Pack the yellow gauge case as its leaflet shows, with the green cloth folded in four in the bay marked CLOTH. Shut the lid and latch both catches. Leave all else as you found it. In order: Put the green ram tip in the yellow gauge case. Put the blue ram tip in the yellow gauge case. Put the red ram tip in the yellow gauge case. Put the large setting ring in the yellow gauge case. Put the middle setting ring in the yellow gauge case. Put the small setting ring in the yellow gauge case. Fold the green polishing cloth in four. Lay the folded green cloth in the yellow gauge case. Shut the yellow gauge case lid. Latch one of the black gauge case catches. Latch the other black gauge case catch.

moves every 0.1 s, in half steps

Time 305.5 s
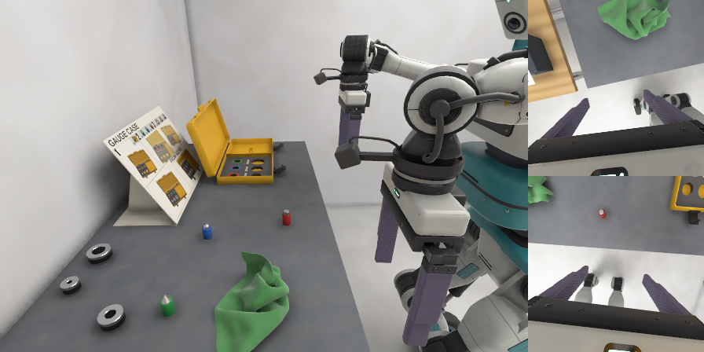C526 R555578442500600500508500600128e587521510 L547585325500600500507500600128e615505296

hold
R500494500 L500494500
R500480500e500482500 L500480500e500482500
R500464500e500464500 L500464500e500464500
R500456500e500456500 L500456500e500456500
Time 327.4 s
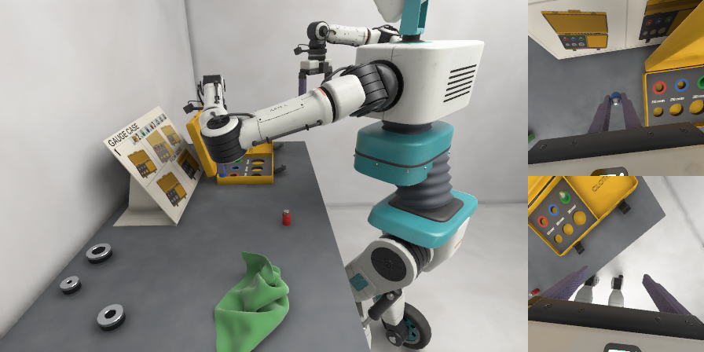C526 R546567537500600500574500567128e615510564 L462601471501600499499501600024e479550396

L512500628e489514623
L510500629502502502500e496494618
L509498631e504486620
L511500631
L510506627
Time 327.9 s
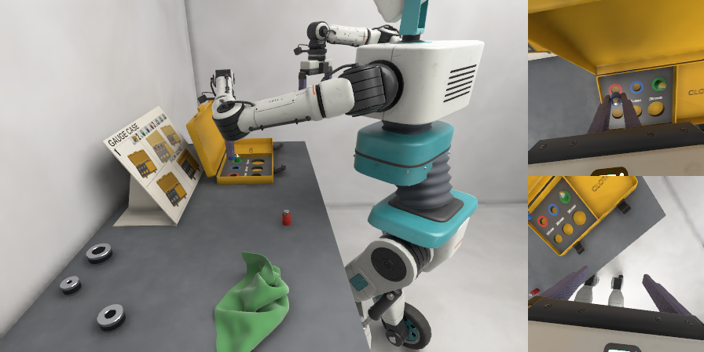C526 R546567537500600500574500567128e615510564 L465601507501600499500501600024e479549432

L509516615
L506538572
L501556531
L497552505
L498534500
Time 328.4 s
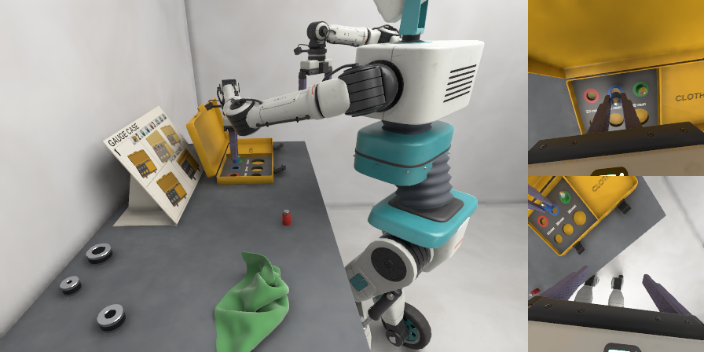C526 R546567537500600500574500567128e615510564 L466611520500600500500500600024e486551448

L500516500
L500510500
hold
hold
hold
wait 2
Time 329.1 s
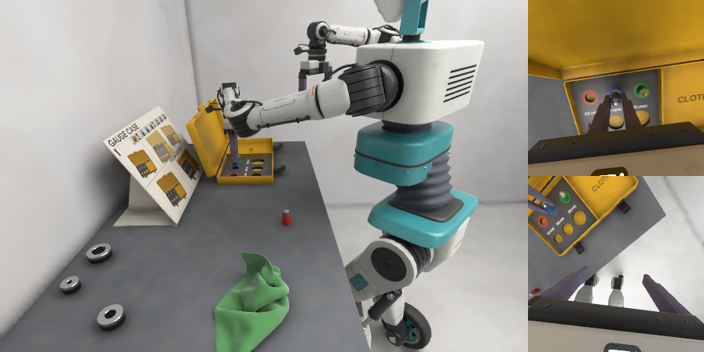C526 R546567537500600500574500567128e615510564 L466613520500600500500500600024e486552447

L498510500
L496522501
L498526500
L500522500
L500514500
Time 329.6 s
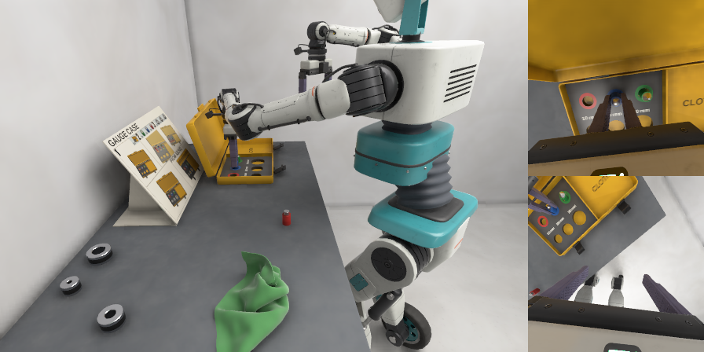C526 R546567537500600500574500567128e615510564 L466619520500600500500500600024e487554448

L500508500
hold
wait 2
L500500500500500500512
hold
hold
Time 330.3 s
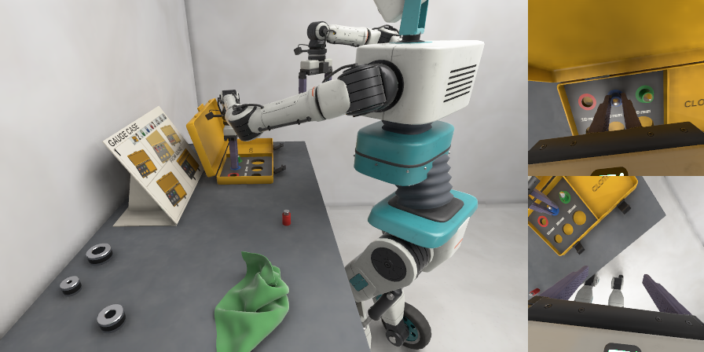C526 R546567537500600500574500567128e615510564 L466620520500600500500500600024e487555448

hold
hold
hold
L500480500
L500444498
L509424477500502498517e479470478
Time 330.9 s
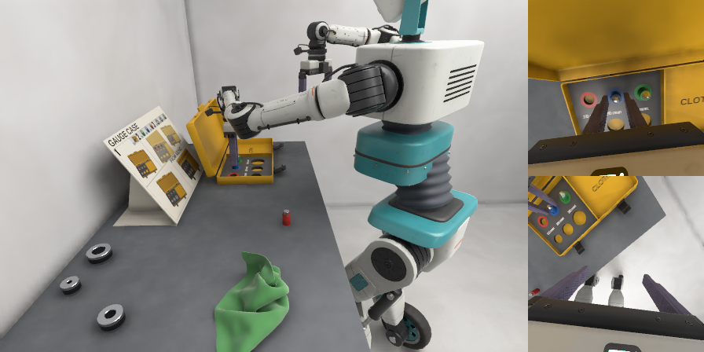C526 R546567537500600500574500567128e615510564 L466614520500600500500500600036e486553447

L529426444499508494500
L544450414496514491500
L553480396495518487500e468498405
L557498387495518485500e474498393
L560500382494518483500e480486392
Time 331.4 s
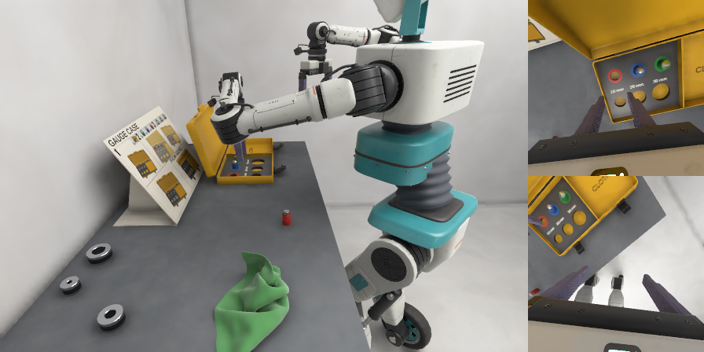C526 R546567537500600500574500567128e615510564 L476603500506600499511501599053e478551425

L562502382494518483500e489482394
L560502382494518483500e498486398
L560502382494520483500
L562500382495520485500
L562500382493520485500
